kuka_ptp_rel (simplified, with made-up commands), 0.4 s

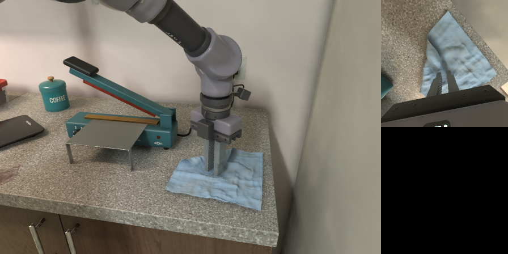R joints 1 75 53 -16 60 -25, 644 -14 891, 0 0 -100, 13 -99 0, 16. Torso joints 262. Camera 249 -411 1293, 56 69 -46, 77 -63 -1

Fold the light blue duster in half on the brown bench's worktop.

PTP_REL {A1 -0.18, A2 -1.38, A3 1.09, A4 -0.43, A5 0.42, A6 1.62}
GRIP(0.0)
